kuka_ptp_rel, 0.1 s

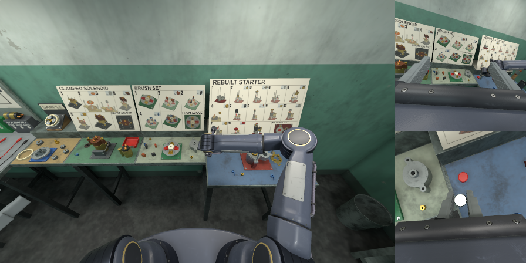R joints 16 66 53 100 72 -72 97, 561 -73 92, 50 -13 -85, -24 -97 0, 23. L joints 19 -56 -47 119 38 77 99, 160 386 454, 95 -30 -7, -28 -94 21, 110. Torso joints 535. Base. Head 0 45. Camera 53 1 749, 71 0 -71, 0 -100 0

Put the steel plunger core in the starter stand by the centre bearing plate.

R: PTP_REL {A1 1.19, A2 -2.37, A3 2.57, A4 0.25, A5 2.56, A6 0.21, A7 -4.75}
R: GRIP(0.2)
